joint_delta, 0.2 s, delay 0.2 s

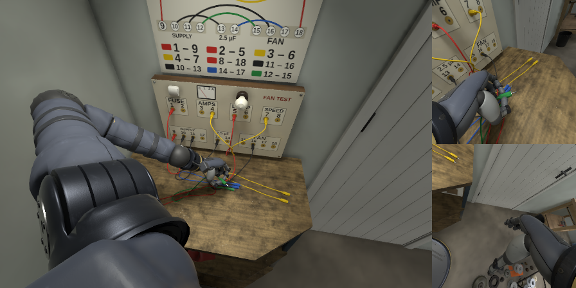R joints -9 4 -6 139 0 -101 1, 361 -193 160, -14 -6 -99, 98 10 -14, 96, tips 15 -12 123, 21 106 124, 4 106 125, -13 107 122, -28 104 102. L joints -28 84 -20 113 12 -9 93, 389 354 98, 6 -41 -91, -100 -8 -3, 1, tips 18 -34 106, 19 -57 107, 6 -44 63, -10 -41 57, -21 -40 52. Torso joints 815. Base. Head 49 46. Camera 103 61 728, 46 53 -72, 76 -65 0

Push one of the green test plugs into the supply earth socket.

R501500500501500499500500t500500500r500500500 L277411758553382374627499t501492496i501508496m500499499r500500500l500500500 B500500500 E499500
